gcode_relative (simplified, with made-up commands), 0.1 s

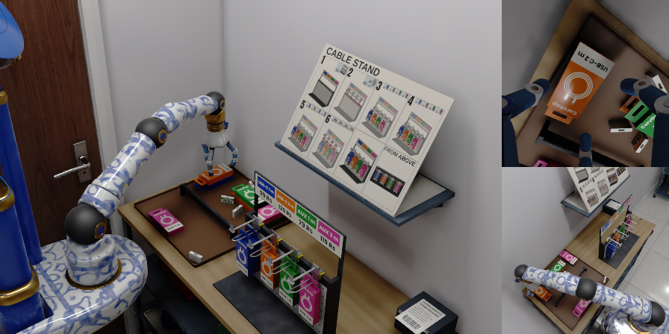R 654 228 89, 1 -1 -100, 6 -100 1, 96, tips 0 -56 147, 49 28 147, -49 28 147. Base. Camera -404 -1342 1290, 51 67 -54, 79 -61 0

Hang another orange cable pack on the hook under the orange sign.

G91 G1 X-0.5 Y0.2 Z0.3 A0.0 B0.0 C0.0 S96.4
